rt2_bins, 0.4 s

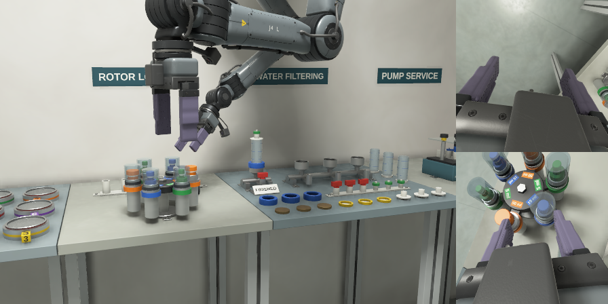R 239 -197 182, 70 23 -67, 22 -97 -10, 63. L 505 295 301, 0 0 -100, 0 -100 0, 94. Base. Camera 813 961 394, -52 -83 -18, -85 53 0

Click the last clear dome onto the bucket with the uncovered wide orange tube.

0 120 102 113 117 180 112 85 128 128 128 128 128 128 0 128 128 128
